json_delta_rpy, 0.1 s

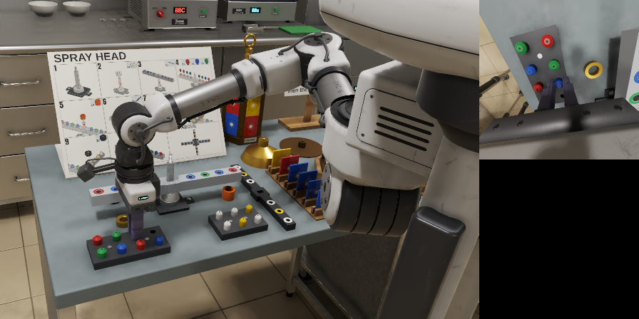R 656 49 30, -1 1 -100, 93 -37 -1, 15. Base. Camera 45 507 590, 56 -69 -46, -75 -66 9

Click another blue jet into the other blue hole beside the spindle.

{"arm": {"position": {"x": 0.0, "y": 0.0, "z": 5.0}, "grip": 0.00}}
